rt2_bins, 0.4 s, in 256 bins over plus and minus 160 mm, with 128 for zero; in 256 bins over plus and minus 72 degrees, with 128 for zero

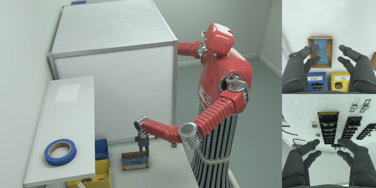R 486 -523 117, 23 -57 -79, 93 37 -1, 46, tips 18 -31 146, 18 31 146, -18 31 146, -18 -31 146. L 527 166 118, 0 0 -100, 6 100 0, 51, tips 19 33 147, 18 -34 146, -18 -34 147, -18 34 147. Camera 648 1299 1365, -9 -81 -58, -99 15 -5

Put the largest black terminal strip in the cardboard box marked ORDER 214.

0 129 126 107 128 128 128 155 128 128 128 128 130 128 128 130 128 128 126 128 128 128 128 128 128 128 151 128 128 128 128 128 128 128 128 128 128 128 128
